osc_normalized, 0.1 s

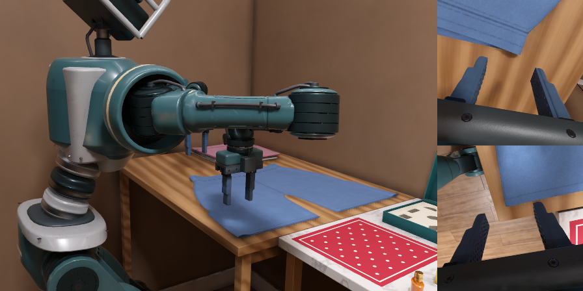R 291 -189 861, -1 1 -100, 100 -1 -1, 55. L 430 251 869, -1 0 -100, -100 1 1, 55. Base. Camera -307 -998 1227, 54 81 -23, 83 -55 2

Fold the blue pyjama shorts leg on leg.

[0.000, -0.003, -0.034, 0.000, 0.000, 0.000, -0.01, 0.000, -0.003, -0.040, 0.000, 0.000, 0.000, 0.00, 0.000, 0.000, 0.000]
